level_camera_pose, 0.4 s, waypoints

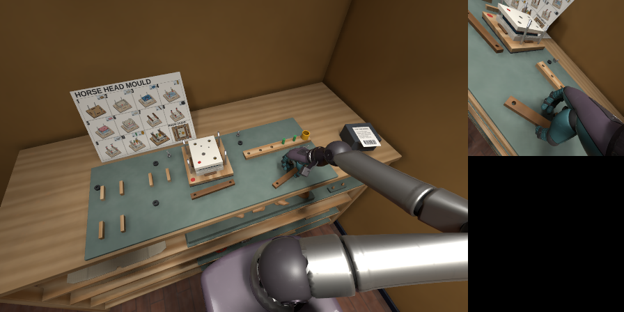R 226 701 481, 0 100 0, -61 0 79, 34, tips 15 22 125, 23 71 125, 6 71 125, -10 41 66, -21 39 59. Base. Camera 751, 0 78 62, 100 0 0
R557675370500600500439500579034t500500500i500500500m500500500r500500500l500500500 B500500500

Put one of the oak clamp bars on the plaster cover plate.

R557681370500600500439500579034
